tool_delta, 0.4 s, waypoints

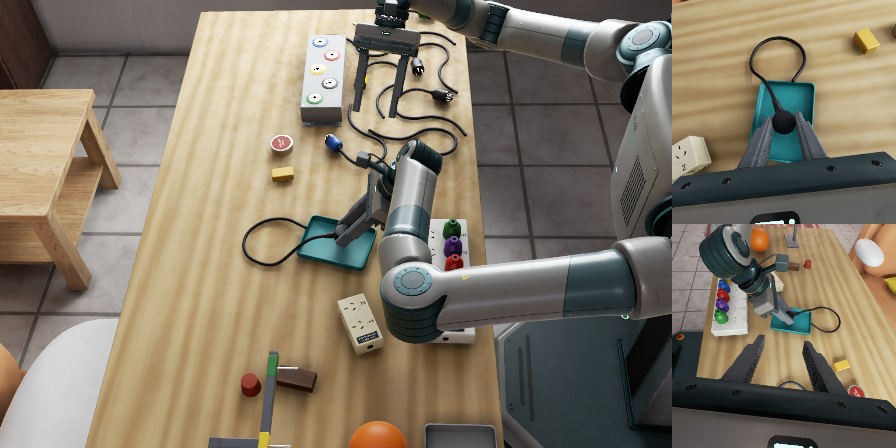R 25 1043 1119, -21 70 -68, -96 0 29, 65. L -47 1219 936, -58 82 1, 7 3 100, 36. Camera 1259, -4 79 62, 100 5 0

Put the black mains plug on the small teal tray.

R501499501 L500499501500500500532
